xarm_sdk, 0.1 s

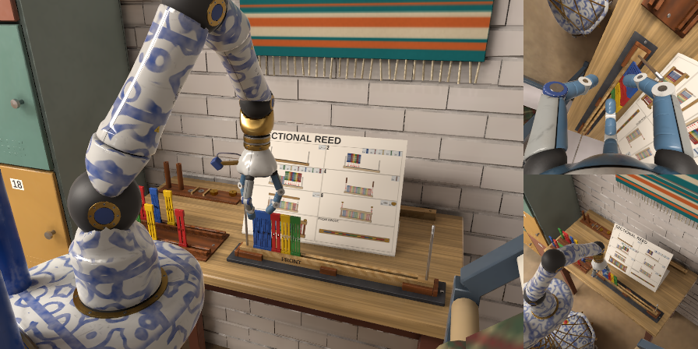R 431 20 173, -7 -1 -100, 94 34 -7, 42, tips 0 -29 147, 25 15 146, -25 14 146. Base. Camera -251 -632 664, 67 63 -39, 67 -74 -3
arm.set_servo_cartesian([430.8, 19.8, 173.0, -176.2, -0.7, 109.7])
arm.set_gripper_position(250)
arm.move_thumb(0.0, -29.2, 146.6)
arm.move_index(25.1, 14.6, 146.4)
arm.move_middle(-24.8, 14.0, 146.5)
base.move(0.0, 0.0, 0.0)

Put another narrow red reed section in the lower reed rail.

arm.set_servo_cartesian([406.4, 63.4, 170.8, -176.7, -0.7, 109.7])
arm.set_gripper_position(252)
arm.move_thumb(0.0, -29.2, 146.4)
arm.move_index(25.3, 15.1, 146.3)
arm.move_middle(-24.3, 13.5, 146.0)
